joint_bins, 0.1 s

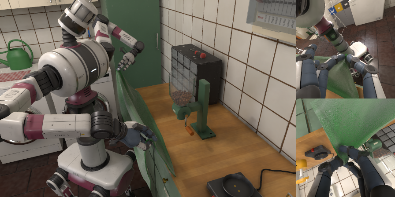R joints 105 62 70 102 -58 -38 -98, 586 -200 1080, 35 66 -66, -61 70 37, 0, tips 0 -4 145, 23 -6 143, 0 13 149, -23 -6 143. L joints 62 139 82 126 -37 -98 -78, 29 389 1078, -25 -86 -44, -75 46 -48, 3, tips 0 11 144, 23 -78 145, 0 -9 146, -23 -78 145. Torso joints 264. Camera 920 -774 1640, -43 76 -49, 88 47 -6

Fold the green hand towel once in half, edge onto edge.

130 127 124 127 131 129 126 0 128 128 128 128 128 128 128 128 128 128 128 128 129 128 129 128 128 127 130 0 128 128 128 128 128 128 128 128 128 128 128 128 135
